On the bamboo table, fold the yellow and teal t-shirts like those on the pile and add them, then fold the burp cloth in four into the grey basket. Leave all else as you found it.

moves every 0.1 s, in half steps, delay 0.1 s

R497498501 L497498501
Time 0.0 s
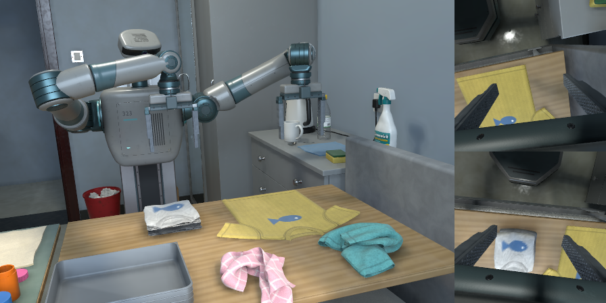C514 R455572576500600500597500522128e376518546 L559571598500600500598500522128e570507683

E510497
E535488
E569477
L498496503 E600467
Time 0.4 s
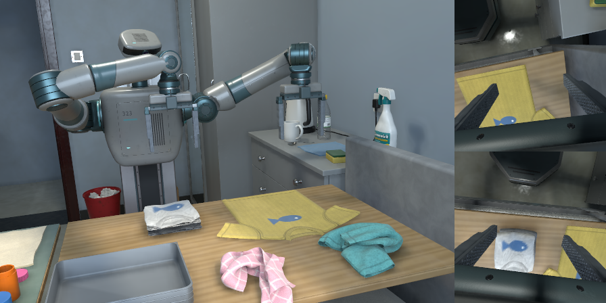C514 R455571576500600500597500522128e376518546 L559571598500600500598500522128e570507683

E618461
E617462
E598468
E563479
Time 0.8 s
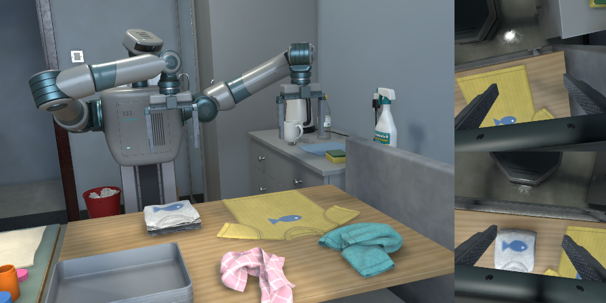C514 R455571576500600500597500522128e376518546 L559571598500600500598500522128e570507683

hold
hold
hold
hold
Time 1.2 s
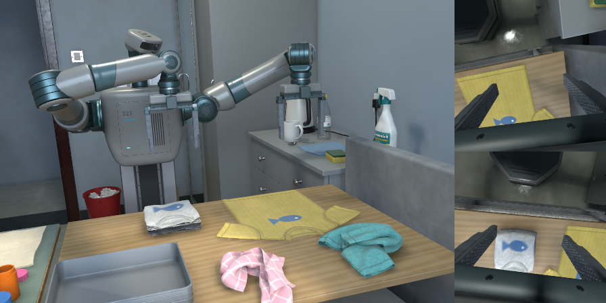C514 R455571576500600500597500522128e376518546 L559571598500600500598500522128e570507683

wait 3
R499492503 L498492501
R499482503e502484499 L498480501e501482496
R499466503e502468499 L498464501e501466496
R497448503e502452499 L497448503e501450497
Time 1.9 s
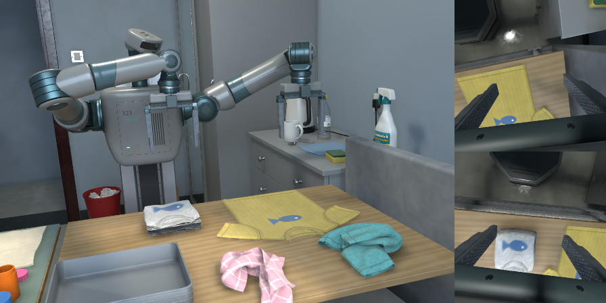C514 R455571576500600500597500522128e376518546 L559571598500600500598500522128e570507683

R497436503e502442499 L497436503e499440498
R496426501e503436501 L497426503e497434497
R498430501e503438501 L498428501e497434497
R498434501e503442501 L498434501e499438496
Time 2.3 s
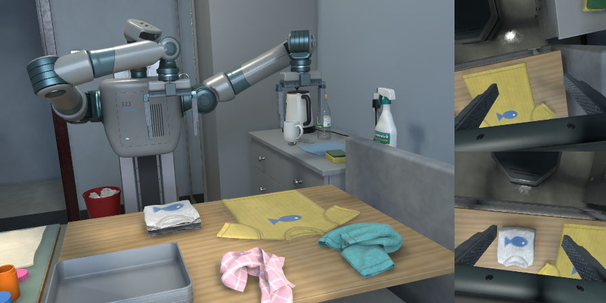C514 R455560576500600500597500522128e376509547 L559560598500600500598500522128e570498683

R498440501e502444499 L498440501e499442496
R496444501e502448499 L497444503e501444496
R497442503e502446499 L497442503e499442498
R497444503e502446499 L497442503e501444497
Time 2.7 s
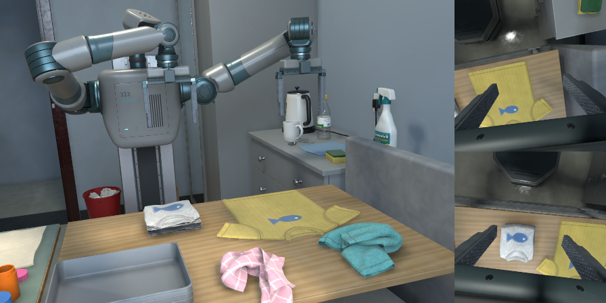C514 R455551576500600500597500522128e376499547 L559551598500600500598500522128e569488683

R497442503e502444499 L499440503e501442496
R498440501e502444499 L499440503e501442496
R498440501e502444499 L498440501e501440496
R498442501e502446499 L496442501e501442496
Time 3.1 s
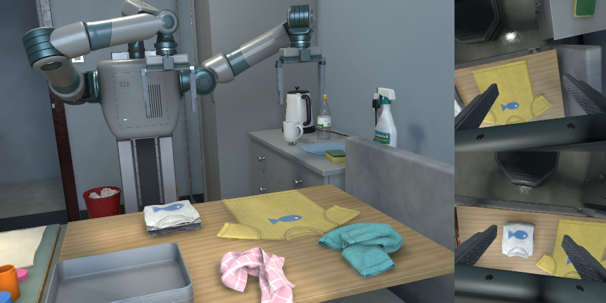C514 R455542576500600500597500522128e376490547 L559541598500600500598500522128e569479683

R496452501e501450497 L496450501e503446495
R497466503e501464497 L497464503e503460497
hold
hold
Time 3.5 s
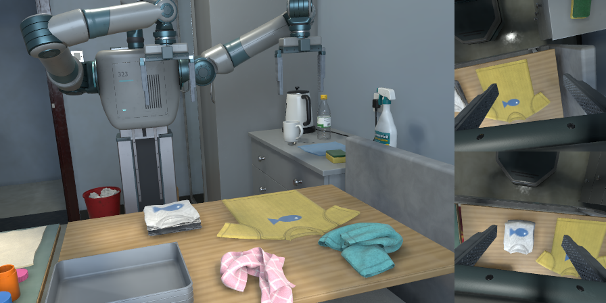C514 R455535576500600500597500522128e376482546 L559534598500600500598500522128e570471683

hold
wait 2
R496496501 L496496501
L494496502
R494498502 L492496502 B500502500
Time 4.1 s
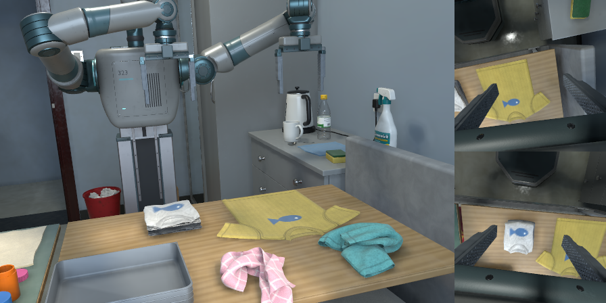C514 R455534576500600500597500522128e376481546 L559534598500600500598500522128e570470683

R490498501 L490498503 B501503500
R489498504 L489498504 B501504500
R486498502 L486498502 B502505500
R480498502 L482496502 B502506500
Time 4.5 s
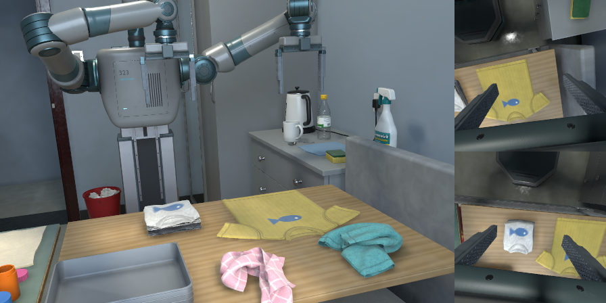C514 R455534576500600500597500522128e377481546 L559534599500600500598500522128e571470683

R478498503 L480496502 B502507500
R476498503 L476498503 B502508500
R474498504 L474496504 B503509500
R472498504 L471498503 B503509500
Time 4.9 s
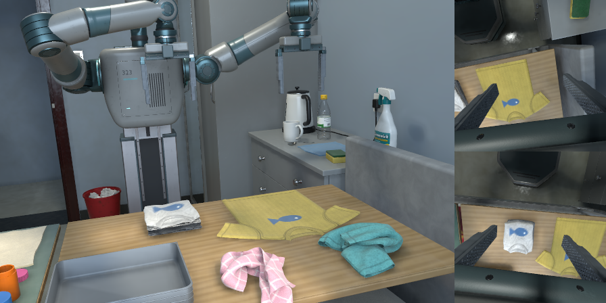C514 R455534576500600500598500522128e377481545 L559534598500600500598500522128e573469682

R470498503 L470498503 B503510500
R467498502 L465498502 B503511500
R463498503 L464496505 B503512500
R463498503 L463496503 B503513500
